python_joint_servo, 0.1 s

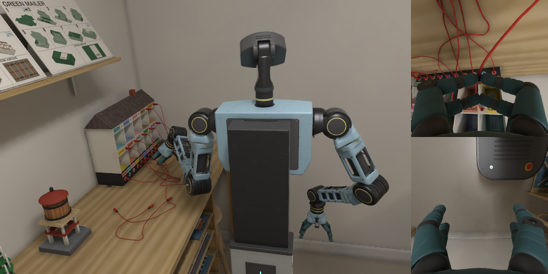R joints -6 32 -44 91 20 -64 -48, 265 -200 657, 0 0 -100, 0 100 0, 112, tips 19 -66 131, 19 66 131, -19 66 131, -19 -66 131. L joints -6 5 39 122 -17 -89 -55, 326 576 972, 15 63 -76, -97 23 0, 2, tips 19 9 109, 19 -9 109, -19 -5 108, -19 5 108. Torso joints 790. Base. Camera -1065 -129 1681, 89 28 -36, 27 -96 -8
right.servo_j([-0.113, 0.565, -0.774, 1.583, 0.342, -1.115, -0.842])
right.gripper.move(0.112)
right.move_thumb(0.019, -0.066, 0.131)
right.move_index(0.019, 0.066, 0.131)
right.move_middle(-0.019, 0.066, 0.131)
right.move_ring(-0.019, -0.066, 0.131)
left.servo_j([-0.096, 0.095, 0.678, 2.137, -0.300, -1.559, -0.952])
left.gripper.move(0.002)
left.move_thumb(0.019, 0.009, 0.109)
left.move_index(0.019, -0.009, 0.109)
left.move_middle(-0.019, -0.005, 0.108)
left.move_ring(-0.019, 0.005, 0.108)
torso.move(0.790)
base.move(0.000, 0.000, 0.000)

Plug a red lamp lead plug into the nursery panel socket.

right.servo_j([-0.112, 0.565, -0.774, 1.582, 0.343, -1.114, -0.843])
left.servo_j([-0.006, 0.076, 0.491, 1.993, -0.624, -1.468, -0.707])
left.gripper.move(0.000)
left.move_thumb(0.019, -0.001, 0.100)
left.move_index(0.019, 0.006, 0.096)
left.move_middle(-0.019, 0.009, 0.095)
left.move_ring(-0.019, -0.009, 0.096)
